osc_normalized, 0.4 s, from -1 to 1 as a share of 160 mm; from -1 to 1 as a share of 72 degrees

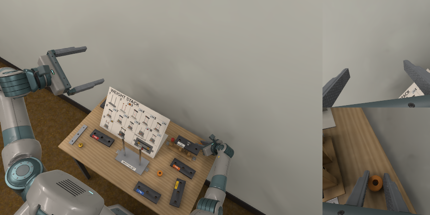R 788 -196 761, 29 54 -79, 87 -49 -1, 33. L 481 292 1435, 92 -26 -29, -37 -83 -42, 128. Base. Camera 81 -188 2047, 52 22 -83, 51 -85 9

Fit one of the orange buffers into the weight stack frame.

[0.001, 0.011, 0.173, 0.005, -0.004, -0.003, 0.58, 0.006, 0.000, -0.002, 0.000, 0.000, 0.000, -1.00, 0.000, 0.000, 0.000]
